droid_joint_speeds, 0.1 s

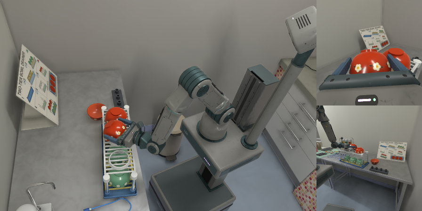R joints -8 35 -4 131 64 -73 -12, 554 -151 1041, 55 -82 -15, -83 -56 0, 108. Torso joints 565. Base. Camera 845 584 2047, -40 -56 -72, -87 47 11

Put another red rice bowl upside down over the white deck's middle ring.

[-0.08, 0.13, 0.05, 0.03, 0.08, -0.11, 0.12, 0.04, 0.000, 0.000, 0.000, 0.00]
